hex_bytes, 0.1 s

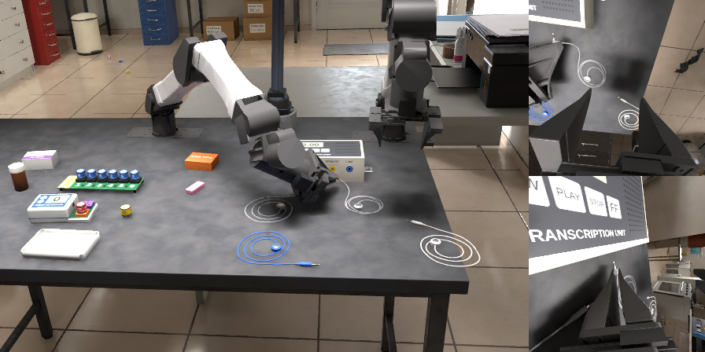R 118 537 1081, 82 54 21, 56 -83 -4, 6. L 243 440 1024, -3 100 -1, 98 2 -19, 75. Camera 569, -2 44 90, 100 4 0

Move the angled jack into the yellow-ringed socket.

8057F6803803804807FFF800800800800800800000
